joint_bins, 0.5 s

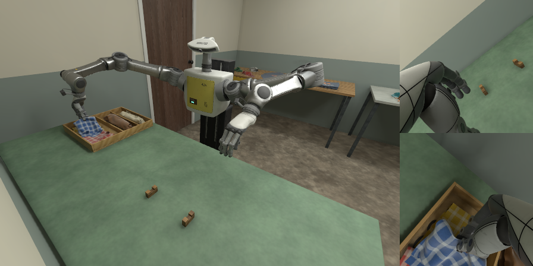R joints 94 75 -104 65 -82 81 -84, 664 -492 915, 0 37 -93, 0 -93 -37, 0, tips 17 43 136, 25 55 136, 8 58 137, -11 51 131. L joints 51 116 -54 134 67 -36 54, 543 442 1023, 20 -2 -98, -97 9 -20, 64, tips 12 -11 134, 25 -91 135, 7 -91 135, -12 -91 131. Torso joints 604. Base. Camera 1074 667 1410, -72 -49 -50, -58 81 3

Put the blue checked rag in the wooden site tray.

130 128 129 128 128 131 129 0 128 128 128 128 128 128 128 128 128 128 128 128 128 128 128 128 128 128 128 158 128 128 128 128 128 128 128 128 128 128 128 128 128 128 128 128
